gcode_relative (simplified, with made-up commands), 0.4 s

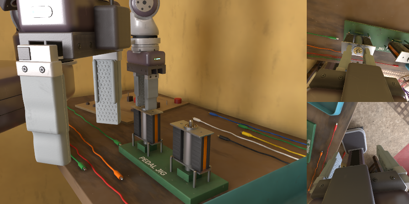R 331 -113 211, 0 0 -100, 0 -100 0, 94. L 272 257 138, 0 0 -100, 77 -64 0, 32. Base. Camera 470 -338 304, -28 93 -25, 96 29 -1

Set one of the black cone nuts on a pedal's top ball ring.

T2 G91 G1 X2.0 Y7.5 Z24.7 A0.0 B0.1 C0.5 S32.2
